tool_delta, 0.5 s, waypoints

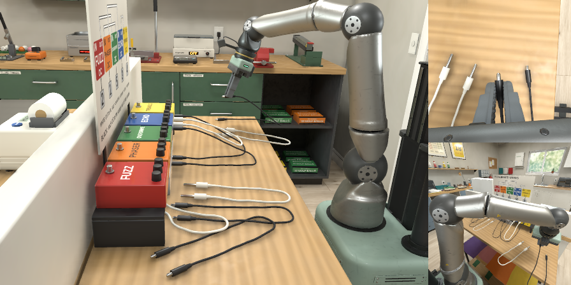R 59 295 1260, -33 94 -7, -20 0 98, 10. Camera 409, 1 35 94, 100 -3 0

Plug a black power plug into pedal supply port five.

R591337534497500508490
